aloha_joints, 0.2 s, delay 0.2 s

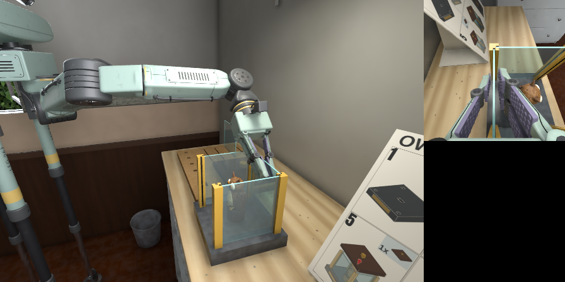R joints 60 107 -102 69 -117 90 96, 797 -458 146, 3 -73 -68, -100 -4 0, 14. Torso joints 618. Base. Camera 583 -835 378, 22 91 -35, 97 -24 -1
[1.052, 1.861, -1.779, 1.202, -2.041, 1.562, 1.680, 0.12, 0.618, 0.000, 0.000, 0.000]

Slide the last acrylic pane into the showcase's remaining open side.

[1.052, 1.861, -1.780, 1.203, -2.041, 1.563, 1.681, 0.22, 0.618, 0.000, 0.000, 0.000]
